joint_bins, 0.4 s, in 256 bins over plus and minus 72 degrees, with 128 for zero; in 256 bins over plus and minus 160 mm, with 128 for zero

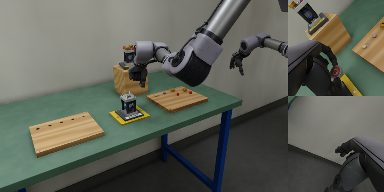R joints 20 0 75 163 56 -172, 612 -204 945, 4 -22 -98, 99 -12 7, 96, tips 15 -12 123, 26 105 124, 5 106 125, -16 106 122, -40 102 103. L joints -5 35 99 31 -56 7, 462 457 980, -1 -1 -100, -100 -1 1, 14, tips 15 -26 108, 22 -65 110, 5 -45 62, -12 -43 56, -28 -40 51. Torso joints 644. Base. Camera -519 720 1365, 88 -25 -40, -28 -96 -3

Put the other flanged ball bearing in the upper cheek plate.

128 128 128 128 128 128 255 128 128 128 128 128 128 128 128 128 128 128 128 128 128 128 119 142 122 125 139 156 0 128 128 128 128 128 128 128 128 128 128 128 128 128 128 128 128 128 128 128
